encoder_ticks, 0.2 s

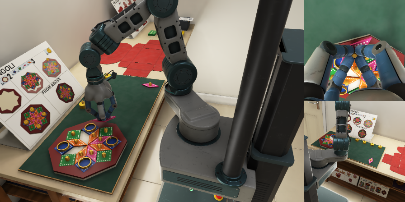R joints 50 -78 7 124 0 50 -93, 437 16 75, 0 0 -100, -51 86 0, 10, tips 0 -15 157, 15 0 158, 0 15 157, -14 0 158. Torso joints 529. Base. Camera 7 636 665, 27 -76 -59, -95 -31 -4
2621,1157,2128,3455,2050,2612,994,10,0,-15,157,15,0,158,0,15,157,-14,0,158,529,0,0,2048

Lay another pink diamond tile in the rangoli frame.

2571,1133,2191,3371,2047,2632,1013,0,0,-9,154,6,0,153,0,6,153,-5,0,153,528,0,0,2048
